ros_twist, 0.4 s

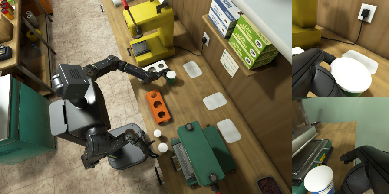R 321 -271 113, 73 -10 -68, -13 -99 0, 81, tips 13 -10 103, 20 88 105, 5 90 105, -9 34 56, -18 33 50. L 631 231 91, 67 -42 -61, -53 -85 0, 81, tips 13 9 104, 20 -86 105, 6 -88 105, -8 -34 56, -17 -33 50. Base. Camera 340 -456 1257, 3 45 -89, 94 -32 -12

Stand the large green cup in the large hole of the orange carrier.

right_twist: {linear: {x: 0.000, y: 0.000, z: 0.000}, angular: {x: 0.00, y: 0.00, z: 0.00}}
right_gripper: {position: 0.081}
right_thumb: {thumb_x: 0.000, thumb_y: 0.000, thumb_z: 0.000}
right_index: {index_x: 0.000, index_y: 0.000, index_z: 0.000}
right_middle: {middle_x: 0.000, middle_y: 0.000, middle_z: 0.000}
right_ring: {ring_x: 0.000, ring_y: 0.000, ring_z: 0.000}
right_little: {little_x: 0.000, little_y: 0.000, little_z: 0.000}
left_twist: {linear: {x: 0.001, y: -0.001, z: -0.002}, angular: {x: 0.00, y: 0.00, z: 0.00}}
left_gripper: {position: 0.077}
left_thumb: {thumb_x: 0.000, thumb_y: -0.014, thumb_z: 0.001}
left_index: {index_x: 0.000, index_y: 0.009, index_z: 0.002}
left_middle: {middle_x: 0.000, middle_y: 0.007, middle_z: 0.000}
left_ring: {ring_x: 0.000, ring_y: 0.000, ring_z: 0.000}
left_little: {little_x: 0.000, little_y: 0.000, little_z: 0.000}
cmd_vel: {linear: {x: 0.000, y: 0.000}, angular: {z: 0.000}}
